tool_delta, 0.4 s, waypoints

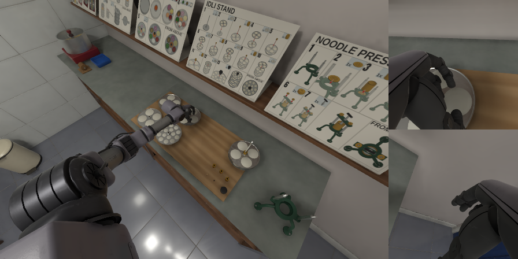R 477 568 -133, 7 99 -10, 89 -1 46, 96, tips 15 -12 123, 26 105 124, 5 106 125, -16 106 122, -40 102 103. L -13 781 607, 43 89 -15, -20 -7 -98, 21, tips 15 -21 108, 23 -71 110, 5 -44 74, -11 -40 66, -27 -38 59. Base. Head 56 57. Camera 850, 0 84 55, 100 0 0

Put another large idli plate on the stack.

R498500500500500500500t500500500 L501502502500500500501t500501500i500500500m500500499r500500500l500500500 B499572497
